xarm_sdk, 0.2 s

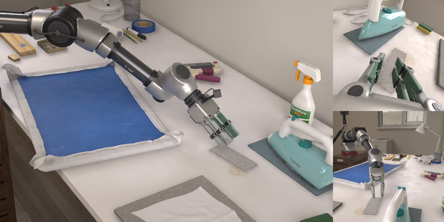R 903 -823 50, 33 -72 -61, -91 -42 -1, 31. Camera -109 -1913 998, 50 70 -51, 83 -56 4
arm.set_servo_cartesian([903.0, -822.7, 50.4, -179.2, -52.5, -66.0])
arm.set_gripper_position(234)

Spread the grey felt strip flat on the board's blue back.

arm.set_servo_cartesian([891.4, -813.5, 43.0, -179.3, -52.5, -66.5])
